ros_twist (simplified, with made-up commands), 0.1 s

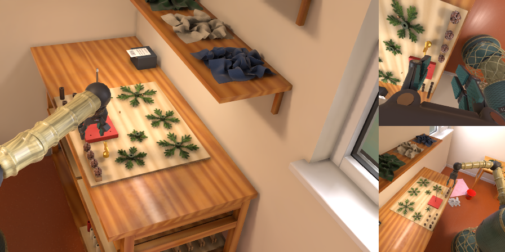R 700 -116 1011, -10 35 -93, -96 -27 0, 60. Camera 700 -1456 2084, 21 77 -61, 98 -18 12

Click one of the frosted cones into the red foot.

twist: {linear: {x: 0.003, y: -0.003, z: -0.005}, angular: {x: 0.00, y: 0.00, z: 0.00}}
gripper: {position: 0.042}
